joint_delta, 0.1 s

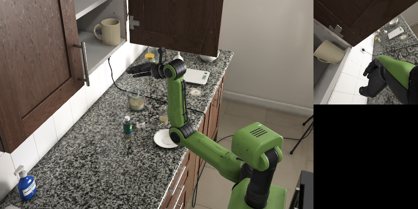R joints 89 22 87 -110 98, 638 -362 475, 93 27 -27, 17 -92 -35, 34, tips 15 22 125, 21 71 126, 4 71 126, -13 71 122. Torso joints 605. Camera 75 793 1202, 30 -76 -57, -93 -37 1

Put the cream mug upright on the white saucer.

R494499505500502501t500500500i500500500m500500500r500500500 T528
